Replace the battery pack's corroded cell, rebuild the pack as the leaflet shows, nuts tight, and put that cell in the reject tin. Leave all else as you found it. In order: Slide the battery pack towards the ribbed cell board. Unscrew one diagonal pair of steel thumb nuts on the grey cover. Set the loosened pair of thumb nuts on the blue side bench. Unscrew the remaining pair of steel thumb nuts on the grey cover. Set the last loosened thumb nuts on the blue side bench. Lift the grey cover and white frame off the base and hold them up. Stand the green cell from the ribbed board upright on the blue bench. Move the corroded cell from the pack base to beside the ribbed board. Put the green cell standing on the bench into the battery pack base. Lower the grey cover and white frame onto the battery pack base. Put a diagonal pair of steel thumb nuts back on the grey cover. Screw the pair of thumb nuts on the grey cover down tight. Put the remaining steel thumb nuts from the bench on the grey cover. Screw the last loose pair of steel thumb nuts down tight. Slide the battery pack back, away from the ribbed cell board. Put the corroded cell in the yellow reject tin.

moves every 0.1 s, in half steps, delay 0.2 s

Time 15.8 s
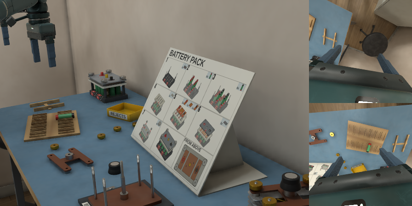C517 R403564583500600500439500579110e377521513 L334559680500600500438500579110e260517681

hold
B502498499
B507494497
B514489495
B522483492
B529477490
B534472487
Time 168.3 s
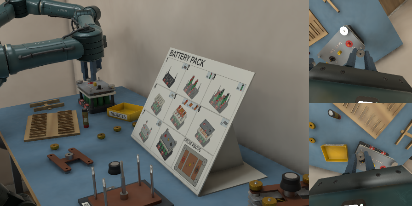C517 R432588619500600500411500545023e445544546 L432588662500600500546500589024e358521674

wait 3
R500510500 L506510501
R499518502499500497500 L510520502
R499526502 L508526502
R499524502500500500500 L502524501
R500520500 L500520500
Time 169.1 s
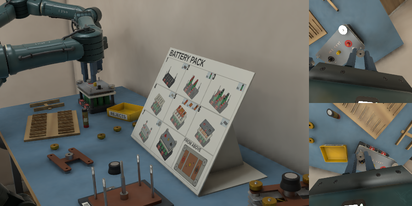C517 R432590619501600500411501546023e445545547 L433590663500600500546500589024e360523674

R502516501 L500516500
R500514500 L500514500
R500512500 L500514500
R500512500 L500512500
R500512500 L501510498
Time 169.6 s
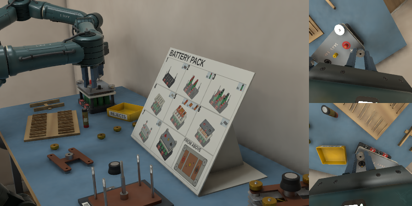C517 R432595619500600500411500546023e445548547 L433595663500600500546500589024e361525674

L501506498
R500502500
L500504500
hold
R500502500500508500500 L500504500498508499500
R500502500500550500500 L500504500498550499500
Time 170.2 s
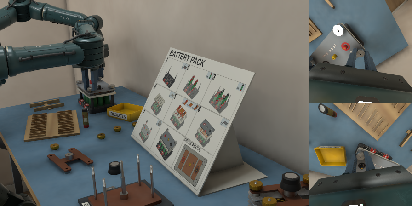C517 R432597620500600500411500546023e445549547 L433597663500600500546500589024e361525674

R500502500500596500500 L500504500500594500500e501508503
R500502500498620499500 L500504500499620502500
R500502500498624499500 L500504500499626502500
R500502500499624497500 L500504500499626502500
R500502500499622497500 L500504500499624502500
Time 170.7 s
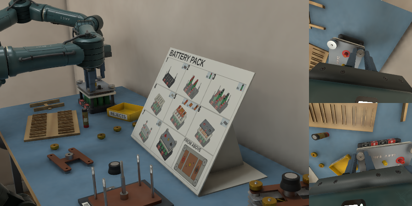C517 R432597620500600500470500595023e445549547 L433597663500600500595500530024e361528675

R500502500498624499500 L498504499499626502500
R500502500500626500500 L498504499499628502500e501510503
R500502500500624500500 L498504499499626502500
R500502500500626500500 L498504499499628502500
R500502500500624500500 L498504499501626503500
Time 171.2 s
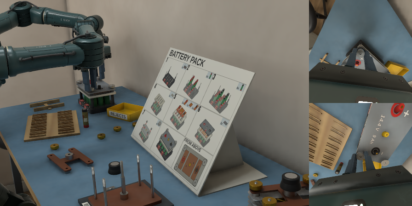C517 R432597620500600500572500569023e445549547 L433597663500600500569500428024e360531676

R500502500500624500500 L498504499501624503500
R500502500498626499500 L497504501499624502500e499506502
R500502500498624499500 L497504501500624500500
R500502500498624499500 L497504501502626501500
R500502500499624497500e499512502 L499504502502626501500
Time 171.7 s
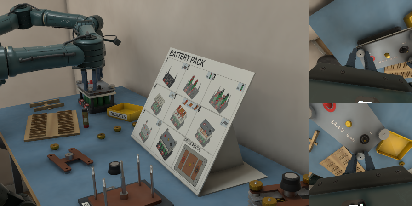C517 R432597620499600500594500465023e445550547 L433597662500600501466501406024e360533677

R500502500499624497500 L499504502500626500500e501510503
R500502500498626499500 L499504502500626500500
R500502500498626499500 L499504502500626500500
R500502500498624499500 L499504502500624500500
R500502500498624499500 L499504502500624500500e499506502
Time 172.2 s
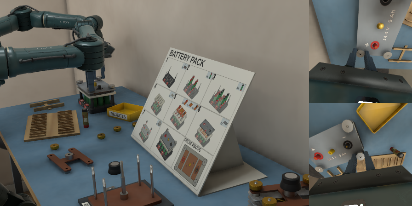C517 R432597620500600500509500400023e445551546 L433597662501600501400501491024e360536678

R500502500498622499500 L499504502500622500500
R500502500498608499500 L501504503500608500500
R500502500500590500500 L501504503500588500500
R500502500500568500500e498510504 L502504501500568500500
R500502500500544500510 L502504501500546500510
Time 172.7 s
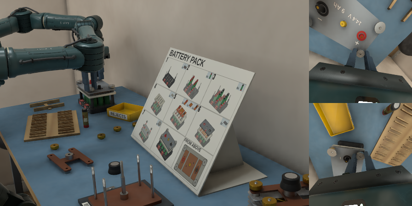C517 R432597620501600500421501439023e445552547 L433597662501600500439500579024e359537678

R500502500500524500508 L502504501500524500507
hold
hold
R500500500500490500500 L500498500500490500500
R500500500500450500500 L500500500500450500500
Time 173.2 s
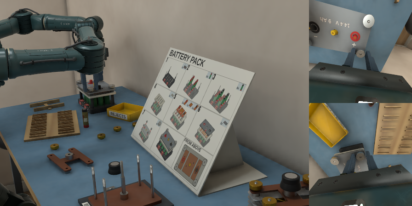C517 R432597620500600500410500457031e445553547 L433597662500600500457500590031e360538678

R500500500500406500500 L500500500500406500500e498490499
R500500500499380502500 L500500500500380500500
R500500500499378502500 L500500500500378500500
R500500500502376501500 L500500500500376500500
R500500500502376501500 L500500500500376500500e499486497
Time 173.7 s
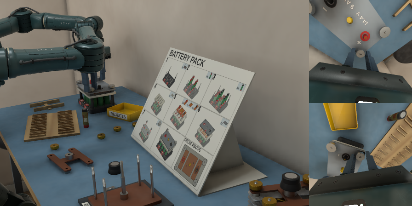C517 R432597620500600500467500406031e445552547 L433597662501600500406500533031e360537678

R500500500500376500500 L500500500500378500500
R500500500500378500500 L499500502502378501500
R500500500500378500500 L499500502500376500500
R500500500499376502500 L500500500500376500500
R500500500499374502500 L500500500500374500500
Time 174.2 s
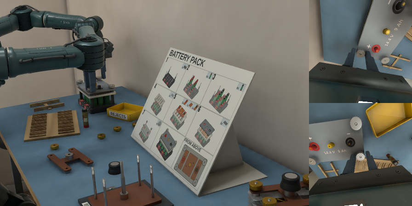C517 R432597619500600500570500428031e445551546 L433597663500600501428501430031e360534677

R500500500502378501500 L500500500500378500500e502486496
R500500500502376501500 L500500500500376500500
R500500500500376500500 L498500499502376501500
R500500500500376500500 L500500500502376501500
R500500500499376502500 L500500500500376500500
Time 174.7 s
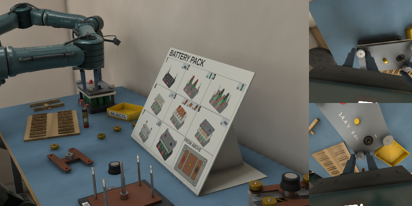C517 R432597619500600500598500521031e445550546 L433597663499600500521501402031e360532677

R500500500499376502500 L501500498500376500500
R500500500499376502500 L500500500500376500500e500484496
R500500500502376501500 L500500500502378501500
R500500500502376501500 L500500500500376500500
R500500500500378500500 L500500500500376500500
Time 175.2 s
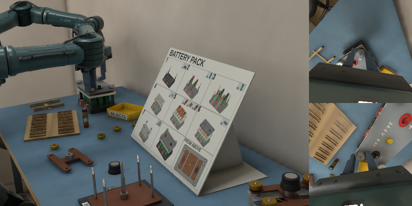C517 R432597620500600500512500599031e445549547 L433597663499600500599501487031e361529675

R500500500499376502500 L500500500500374500500
R500500500499374502500 L500500500502376501500
R500500500500382500500 L500500500502384501500
R500500500500424500500 L500500500500424500500
R500500500500472500500
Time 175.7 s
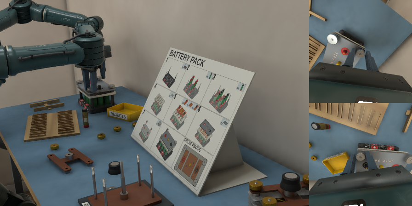C517 R432597619500600500418500557031e445548546 L433597663500600500557500582031e361526675

L500500500500494500500
hold
hold
R500500500500500500469 L500500500500502500469
hold
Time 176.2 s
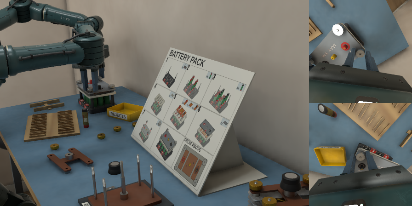C517 R432597619500600500411500546031e445548546 L433597663500600500545500589031e361526674

hold
hold
R500500500500508500500 L500500500500508500500
R500500500500550500500 L500500500500550500500e500500500
R500500500500596500500 L500502500500594500500
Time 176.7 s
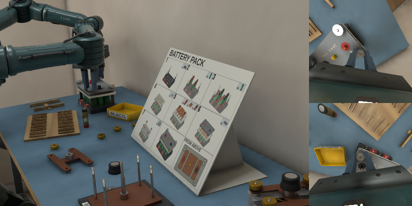C517 R432597619500600500412500547023e445548546 L433597662500600500548500588024e361526674

R500500500500618500500 L500502500500618500500
R500500500501622498500 L500502500498624499500
R500500500499624497500 L500502500498624499500
R500500500498624499500 L500502500498622499500
R500500500500626500500e499510502 L500502500498624499500e499506502
